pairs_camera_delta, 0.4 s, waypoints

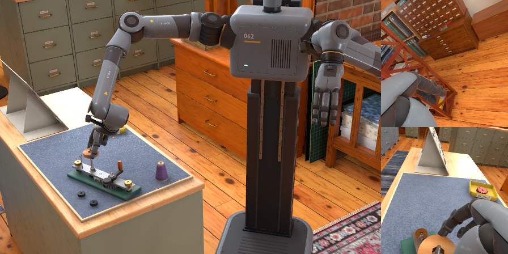R -360 86 1967, -38 88 29, -19 -39 90, 33, tips 16 11 124, 26 76 125, 6 45 63, -13 42 57. L 371 -44 1520, 4 89 45, 28 -44 85, 96, tips 17 13 122, 29 -106 123, 6 -107 125, -18 -107 121. Base. Camera 1094, -3 -89 -45

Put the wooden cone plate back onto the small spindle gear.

R: position x=+1 y=+36 z=+19 rotation rx=+0.0 ry=+0.0 rz=-0.1 grip=-15 thumb thumb_x=+3 thumb_y=+21 thumb_z=-3 index index_x=-2 index_y=-20 index_z=-4 middle middle_x=+0 middle_y=+0 middle_z=+1 ring ring_x=+0 ring_y=+0 ring_z=+0 | L: position x=+0 y=+0 z=+0 rotation rx=+0.0 ry=-0.6 rz=+0.0 | base forward=+0 left=+0 turn_left=+0.0
